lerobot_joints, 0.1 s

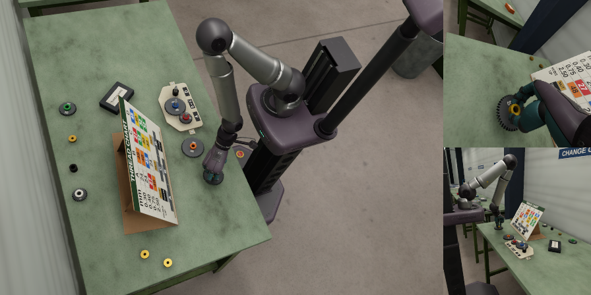R joints 18 56 22 142 -19 -39 -38, 321 118 59, 0 0 -100, 69 73 0, 18, tips 15 29 124, 24 61 125, 5 63 125, -9 40 58, -21 40 52. Torso joints 825. Base. Camera 717 567 1335, -32 -37 -87, -91 36 18
{"j1.pos": 17.6, "j2.pos": 55.6, "j3.pos": 21.8, "j4.pos": 141.7, "j5.pos": -18.7, "j6.pos": -39.4, "j7.pos": -38.0, "grip.pos": 19, "thumb_x.pos": 15.3, "thumb_y.pos": 29.1, "thumb_z.pos": 124.1, "index_x.pos": 24.2, "index_y.pos": 61.4, "index_z.pos": 125.1, "middle_x.pos": 5.0, "middle_y.pos": 63.4, "middle_z.pos": 125.4, "ring_x.pos": -9.4, "ring_y.pos": 40.4, "ring_z.pos": 58.1, "little_x.pos": -21.2, "little_y.pos": 40.1, "little_z.pos": 52.3, "t1.pos": 824.6, "forward.pos": 0.0, "left.pos": 0.0, "turn_left.pos": 0.0}

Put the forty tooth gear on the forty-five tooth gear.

{"j1.pos": 26.6, "j2.pos": 51.5, "j3.pos": 21.5, "j4.pos": 143.4, "j5.pos": -18.6, "j6.pos": -38.7, "j7.pos": -34.3, "grip.pos": 3, "thumb_x.pos": 18.3, "thumb_y.pos": 56.0, "thumb_z.pos": 114.0, "index_x.pos": 21.7, "index_y.pos": 48.7, "index_z.pos": 120.3, "middle_x.pos": 5.1, "middle_y.pos": 48.4, "middle_z.pos": 118.3, "ring_x.pos": -10.4, "ring_y.pos": 41.4, "ring_z.pos": 56.1, "little_x.pos": -21.0, "little_y.pos": 40.7, "little_z.pos": 51.6, "t1.pos": 824.6, "forward.pos": -0.2, "left.pos": 0.2, "turn_left.pos": 0.0}
